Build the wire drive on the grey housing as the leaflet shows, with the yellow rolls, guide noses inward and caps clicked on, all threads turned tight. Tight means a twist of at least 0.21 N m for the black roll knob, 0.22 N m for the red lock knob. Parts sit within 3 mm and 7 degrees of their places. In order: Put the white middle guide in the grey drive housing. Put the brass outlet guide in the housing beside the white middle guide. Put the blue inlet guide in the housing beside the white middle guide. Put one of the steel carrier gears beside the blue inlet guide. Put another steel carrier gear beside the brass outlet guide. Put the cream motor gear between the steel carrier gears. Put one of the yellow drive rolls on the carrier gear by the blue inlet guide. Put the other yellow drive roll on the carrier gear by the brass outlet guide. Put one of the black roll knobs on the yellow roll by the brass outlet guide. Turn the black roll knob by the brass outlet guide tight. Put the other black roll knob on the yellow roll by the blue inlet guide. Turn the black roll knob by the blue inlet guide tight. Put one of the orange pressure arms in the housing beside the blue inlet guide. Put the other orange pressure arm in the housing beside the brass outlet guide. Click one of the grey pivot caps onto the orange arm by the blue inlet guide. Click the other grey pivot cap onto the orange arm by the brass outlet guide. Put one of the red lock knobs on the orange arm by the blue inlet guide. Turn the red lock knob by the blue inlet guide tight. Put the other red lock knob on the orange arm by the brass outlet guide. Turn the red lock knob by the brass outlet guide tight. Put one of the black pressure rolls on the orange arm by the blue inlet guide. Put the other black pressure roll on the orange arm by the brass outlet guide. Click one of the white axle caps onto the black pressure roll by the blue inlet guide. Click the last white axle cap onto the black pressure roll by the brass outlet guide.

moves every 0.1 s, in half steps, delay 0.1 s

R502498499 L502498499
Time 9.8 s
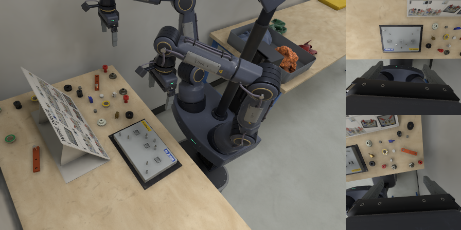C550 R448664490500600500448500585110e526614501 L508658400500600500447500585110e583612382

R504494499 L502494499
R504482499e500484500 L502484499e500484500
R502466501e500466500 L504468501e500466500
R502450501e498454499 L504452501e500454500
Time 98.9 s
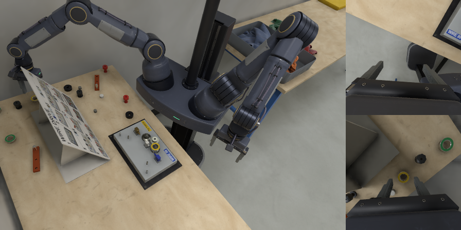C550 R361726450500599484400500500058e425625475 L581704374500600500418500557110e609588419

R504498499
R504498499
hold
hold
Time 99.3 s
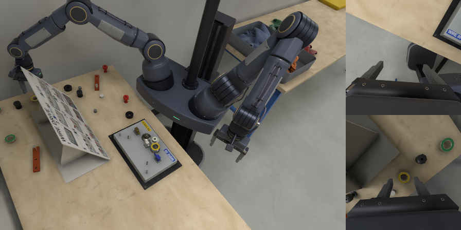C550 R361726450500599484400500500058e425625475 L581704374500600500418500557110e609588419

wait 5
R502510501
R500524500
R500538500
R500542500
R502536501
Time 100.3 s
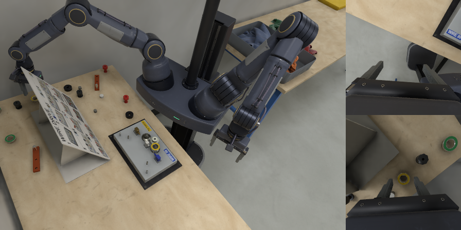C550 R361731450500599484400500500058e423627474 L581704374500600500418500557110e609588419

R502524501
hold
hold
R502498501
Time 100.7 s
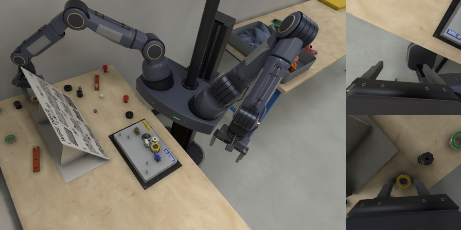C550 R361736450500599484400500500058e422631474 L581704374500600500418500557110e609588419

R502500501502500501469
hold
hold
hold
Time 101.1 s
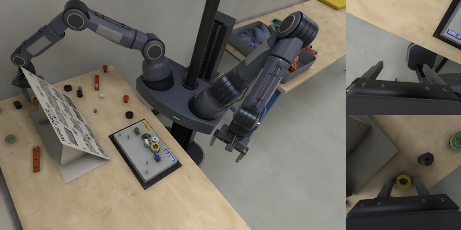C550 R361736450500599485400500500057e422631473 L581704374500600500418500557110e609588419

hold
hold
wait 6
R502482501
R503464503
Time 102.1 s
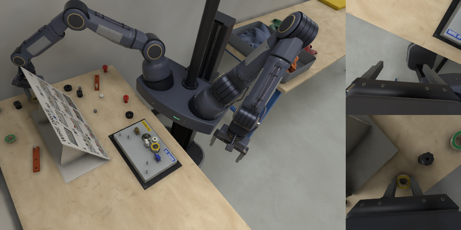C550 R361736450500599485400500500036e422631473 L581704374500600500418500557110e609588419

R512444509
R525438521
R544446536
R561464551
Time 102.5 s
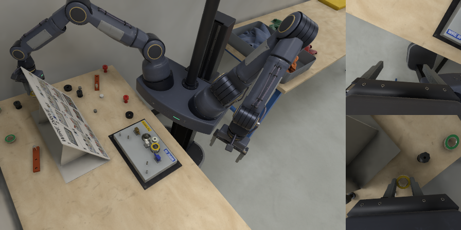C550 R363727452500599485400500500036e425623476 L581704374500600500418500557110e609588419

R572482558
R571488560
R576488557
R580488550500498500500
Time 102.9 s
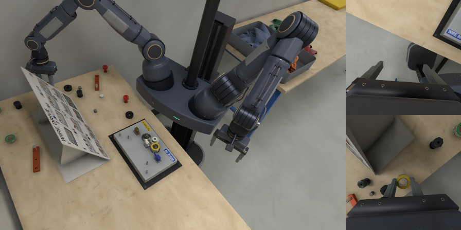C550 R376722463500599485400500500036e433611483 L581704374500600500418500557110e609588419

R585488537500496500500
R590488526501494498500
R592488505501492498500
R592488487500490500500
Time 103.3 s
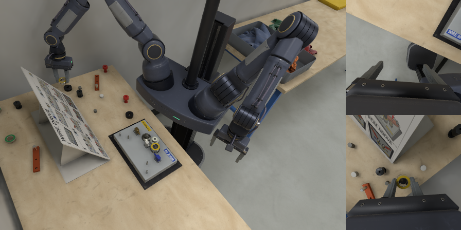C550 R394720470500599485400500498036e443602490 L581704374500600500418500557110e609588419

R587488469500488500500
R583488458501486498500
R579490452499486498500
R580490446498488499500
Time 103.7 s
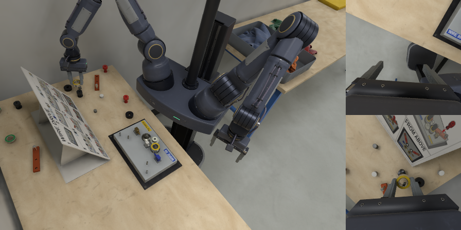C550 R411718465501599485401500490036e451596491 L581704374500600500418500557110e609588419

R578490446500488500500
R578488446500486500500
R576490445498486499500
R578490446498486499500
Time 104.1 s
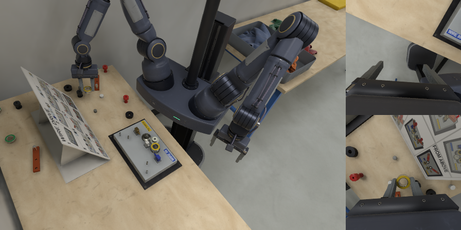C550 R427716454503599485402500480036e457592490 L581704374500600500418500557110e609588419

R578490446500486500500e520490478
R578490448501486498500
R578490446501488498500
R576490447498488499500
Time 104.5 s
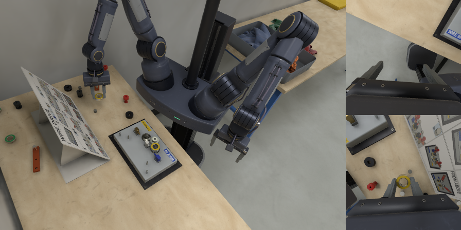C550 R443715442504599485404500471036e461590486 L581704374500600500418500557110e609588419

R578490446498486499500
R576490445498486499500
R578490446500486500500
R576490447500488500500
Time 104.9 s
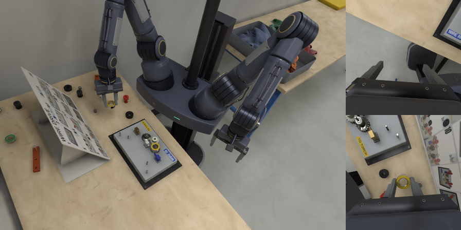C550 R459713431506599485408500462036e464589480 L581705374500600500418500557110e609588419

R578490448500486500500
R576490447499486498500
R578490446499486498500
R578490446498488499500
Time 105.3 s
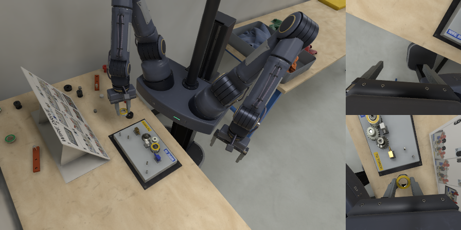C550 R474711419507599486412500453036e468589472 L581705374500600500418500557110e609588419

R575490449500488500500
R575490449500486500500
R573498449498486499500
R568510454498488499500
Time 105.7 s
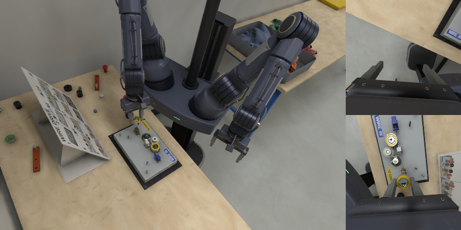C550 R490710408508599487416500445036e474589462 L581705374500600500418500557110e609588419

R550530466499492498500
R530544481501494498500
R512542495
R502528501
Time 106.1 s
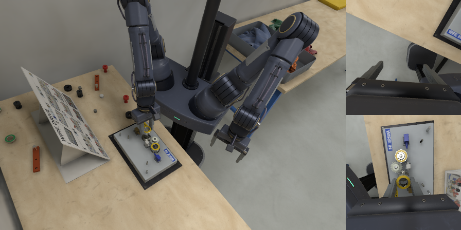C550 R500715400510599488420500440036e479593450 L581705374500600500418500557110e609588419

R499514504
hold
hold
hold
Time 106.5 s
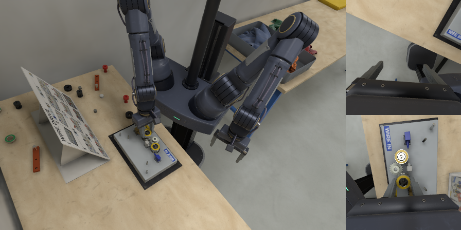C550 R501719400510599488420500440036e480595446 L581705374500600500418500557110e609588419

hold
hold
R497498503
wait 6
R501500502
R501504502
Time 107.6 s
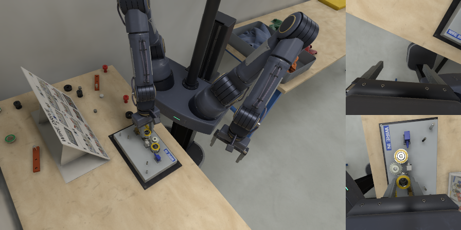C550 R500719400510599488420500440036e480595446 L581705374500600500418500557110e609588419

R501508504
R499508504
R499508502
R499508502
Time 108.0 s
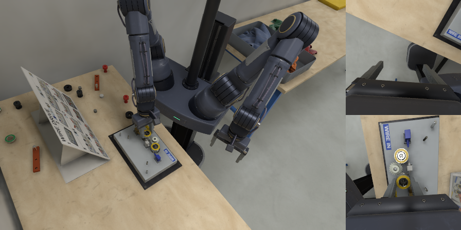C550 R501721400510599488420500440036e480595445 L581705374500600500418500557110e609588419

R501508502
R501510504
R501510502
R499510502
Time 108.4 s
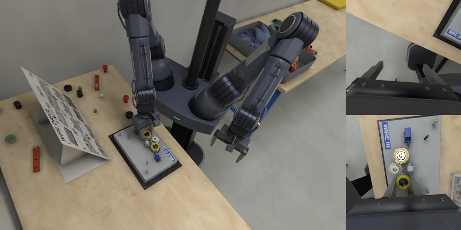C550 R501723400510599488420500440036e481596443 L581705374500600500418500557110e609588419

R499508502
R499506502
R499504502
hold
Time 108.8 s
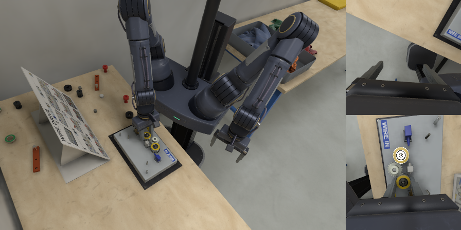C550 R501725400510599488420500440036e481598441 L581705374500600500418500557110e609588419

hold
R499498502
hold
hold
hold
R501500502500500500511
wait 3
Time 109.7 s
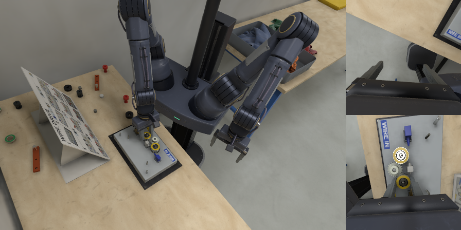C550 R501725400510599488420500440037e481598441 L581705374500600500418500557110e609588419

R499498502
hold
R499492504
R499480504
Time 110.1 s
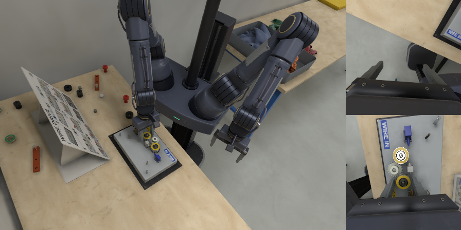C550 R501725400510599488420501440047e481598441 L581705374500600500418500557110e609588419

R497460505
R492434508499504502500
R474426520499510502500
R446448540502518501500
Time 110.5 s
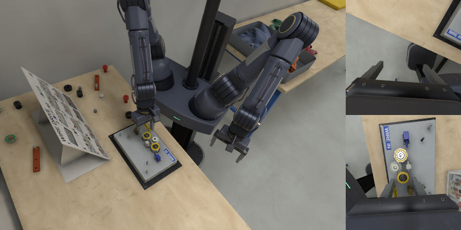C550 R499715401509599487419500441047e479593448 L581705374500600500418500557110e609588419

R419476557504526501500
R401494569505532503500
R393502578505536503500
R391504579506536502500
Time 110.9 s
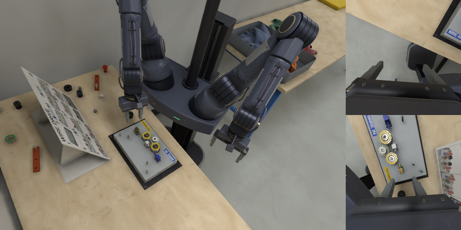C550 R482710413505599488409500458047e474589464 L581705374500600500418500557110e609588419

R391506579506536502500
R391506579505536503500
R391506579505536503500
R390504581506538502500
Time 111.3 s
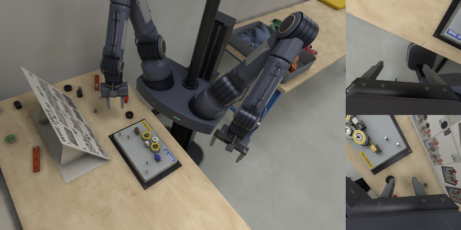C550 R460712429502600491402500482047e468588476 L581705374500600500418500557110e609588419

R388504580508538502500
R388506580508538502500
R389506578506536502500
R389504578506536500500
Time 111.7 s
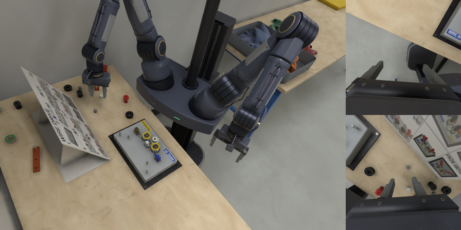C550 R438713446500600495400500509047e464589483 L581705374500600500418500557110e609588419

R393506576506536500500
R403514572506534500500
R420526560504528501500
R446544540504518501500
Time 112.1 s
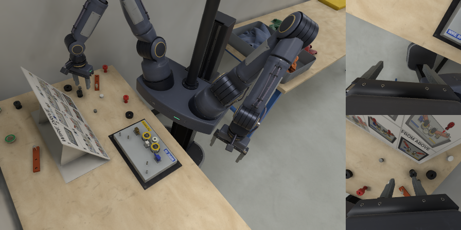C550 R417715461500600499406501533047e458592484 L581704374500600500418500557110e609588419

R472550520502508501500
R490542508
R497526503499502502500
hold
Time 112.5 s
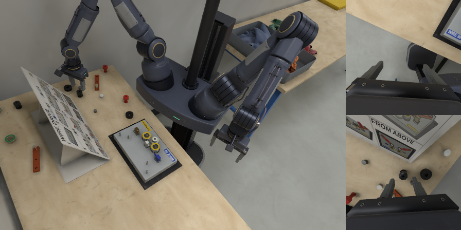C550 R411724465500600500408500538047e449598479 L581704374500600500418500557110e609588419

hold
hold
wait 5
R502498499
hold
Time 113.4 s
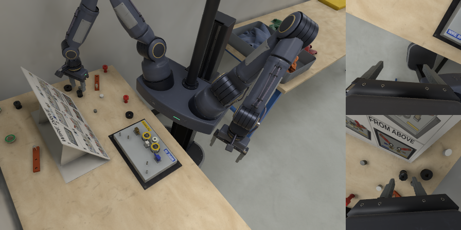C550 R411725464500600500408500539047e448598479 L581704374500600500418500557110e609588419

hold
hold
R500510500500498500500
R500522500
R501534498
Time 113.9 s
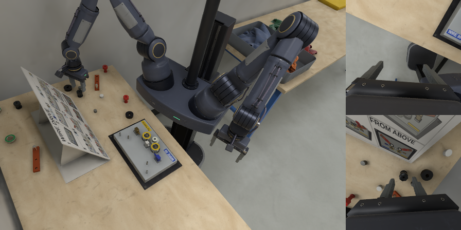C550 R411725464500600500408500539047e448599478 L581704374500600500418500557110e609588419

R500538500
R500530500
R502518501
R502508501
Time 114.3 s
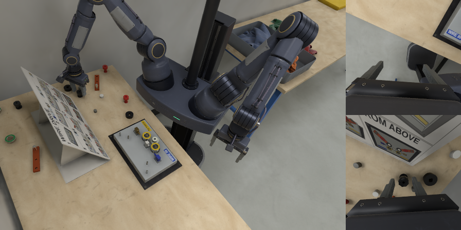C550 R411732464500600500408500538047e443603475 L581704374500600500418500557110e609588419

hold
hold
R501498502500500500467
hold
R501500502
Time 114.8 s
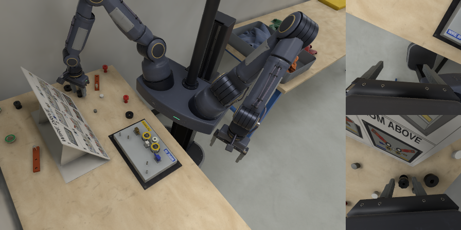C550 R411734464500600500408500538047e442604475 L581704374500600500418500557110e609588419

hold
hold
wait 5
R502484501
R504466499500498500500e524480502
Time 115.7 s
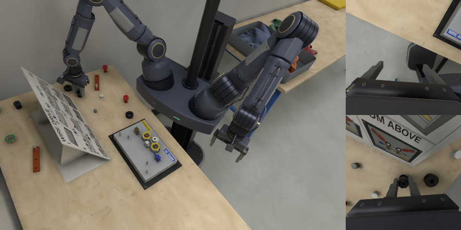C550 R411734464500600500408500538027e442604475 L581705374500600500418500557110e609588419

R512444493500488500500
R525434484500476500500
R545444470500456500500
R564462459500438500500
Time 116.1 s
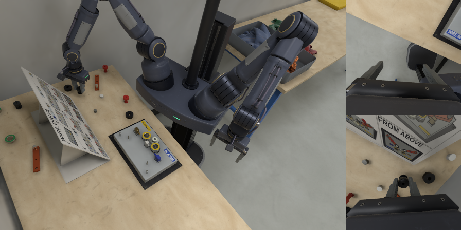C550 R413724462500600500405500531027e449598477 L581705374500600500418500557110e609588419

R575478449500426500500
R576482447500424500500
R578484448500422500500
R578482448500424500500
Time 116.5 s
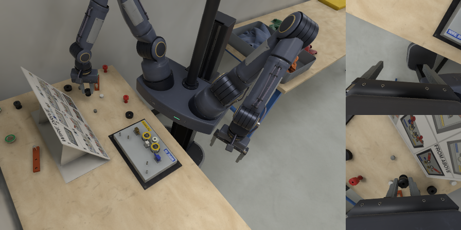C550 R427718452500600500402500482027e457593480 L581705374500600500418500557110e609588419

R578482448500424500500
R580482446501422498500
R580484446501420498500
R578484448500424500500
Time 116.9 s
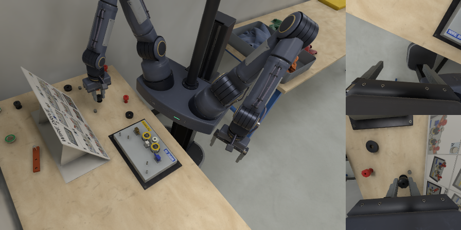C550 R443715441499600500426500432027e461590480 L581705374500600500418500557110e609588419

R577484450498424499500
R577484450498424499500
R580484448501422498500
R578484446501424498500
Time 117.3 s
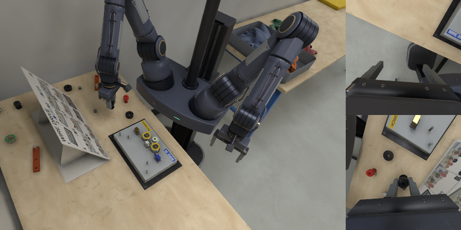C550 R459712430499600500473500404027e463590476 L581705374500600500418500557110e609588419

R576484447501424498500
R578482448498422499500
R578482448498422499500
R577484450500424500500e512508454
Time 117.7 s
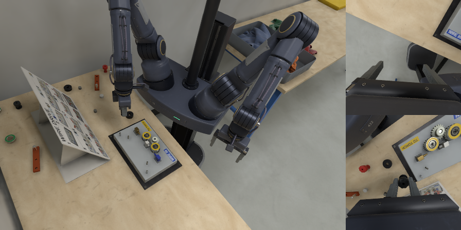C550 R475708418500600500529500404027e464591469 L581705374500600500418500557110e609588419

R578484448500424500500e513510450
R578484448499424498500e511512449
R568492454499432498500e509516451
R558504461498442499500e509520449
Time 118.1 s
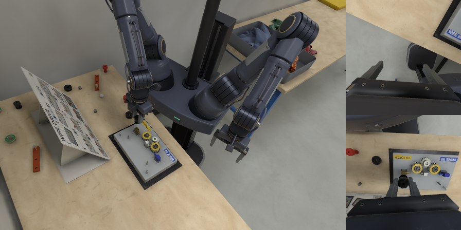C550 R491705407500600500575500434027e466593459 L581705374500600500418500557110e609588419

R540528475500460500500
R524544486500476500500
R509542496
R504528501498498499500
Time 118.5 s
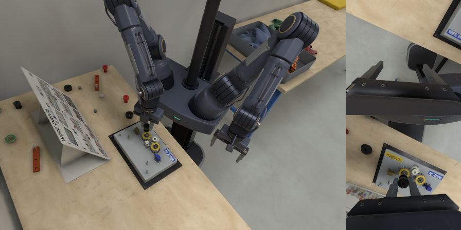C550 R500710401500600501592501460027e468598448 L581705374500600500418500557110e609588419

R501514504
hold
hold
hold
hold
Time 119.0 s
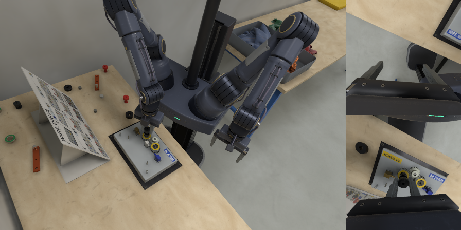C550 R501714400500600500592500461027e468599445 L581705374500600500418500557110e609588419

hold
R497498503
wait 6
R501502502
R501504502
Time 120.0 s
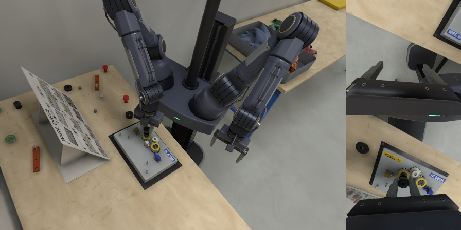C550 R500714401500600500592500461027e468599445 L581705374500600500418500557110e609588419

R501506502
R501508504
R501510504
R501510502
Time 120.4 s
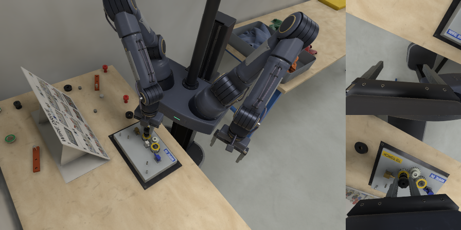C550 R500715401500600500592500461027e468600444 L581705374500600500418500557110e609588419

R501510502
R499508502
R499506502
hold
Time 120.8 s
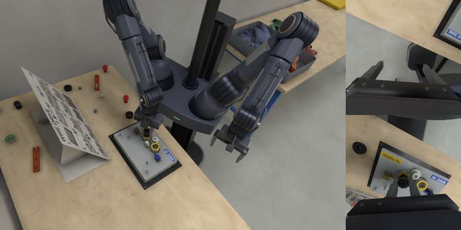C550 R500717401500600500592500461027e469600442 L581705374500600500418500557110e609588419

hold
R499498502
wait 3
R499500502500506500500
R499500502500518500500
R499500502500552500500
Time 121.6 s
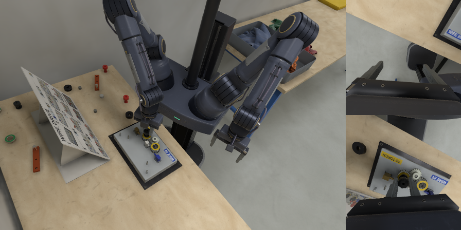C550 R500718401500600500592500460027e469601442 L581705374500600500418500557110e609588419

R499500502500588500500
R499500502500608500500
R499500502500614500500
R499502502499612502500
